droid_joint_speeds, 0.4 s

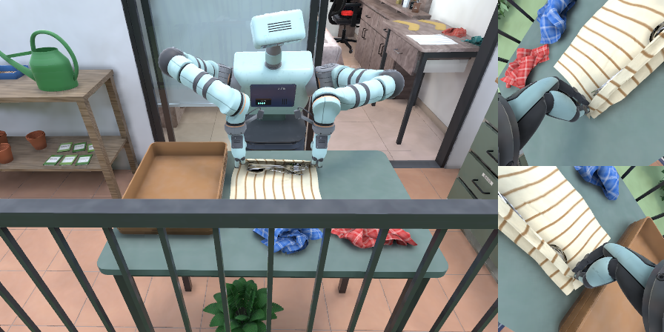R joints 139 56 -110 93 -90 83 -148, 572 -113 873, -49 0 -87, 87 1 -49, 0, tips 11 40 101, 18 44 104, 2 47 104. L joints 118 60 -79 94 131 -105 93, 572 124 872, -49 0 -87, -87 1 49, 0, tips 13 -38 103, 18 -48 106, 3 -42 103. Torso joints 82. Base. Camera 1416 -46 1468, -81 -4 -59, -3 100 -2

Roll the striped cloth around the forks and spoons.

[-0.10, -0.11, 0.00, -0.25, 0.08, 0.08, -0.19, 1.00, 0.000, 0.000, 0.000, 0.000, 0.000, 0.000, 0.000, 0.000, 0.000, -0.04, -0.12, -0.02, -0.26, 0.08, -0.05, -0.12, 1.00, 0.000, 0.000, 0.000, 0.000, 0.000, 0.000, 0.000, 0.000, 0.000, 0.000, 0.000, 0.000, 0.000]
